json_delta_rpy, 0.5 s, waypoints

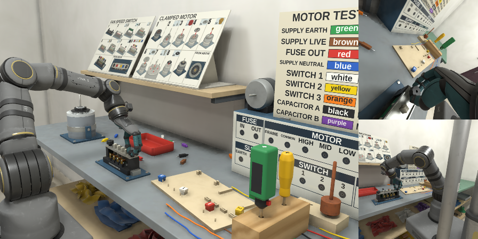R 420 117 81, 0 0 -100, 9 -100 0, 16, tips 10 25 103, 20 53 105, 3 54 104. Base. Camera -135 -810 442, 61 76 -23, 78 -63 0

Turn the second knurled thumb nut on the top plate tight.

{"arm": {"position": {"x": -0.5, "y": -0.1, "z": -0.4}, "rotation": {"roll": -0.2, "pitch": -0.2, "yaw": -7.8}, "grip": 0.01, "thumb": {"thumb_x": 12.1, "thumb_y": 34.0, "thumb_z": -18.0}, "index": {"index_x": -2.8, "index_y": -19.5, "index_z": -8.0}, "middle": {"middle_x": 1.4, "middle_y": -16.9, "middle_z": -8.5}}, "base": {"forward": 0.0, "left": 0.2, "turn_left": 0.0}}
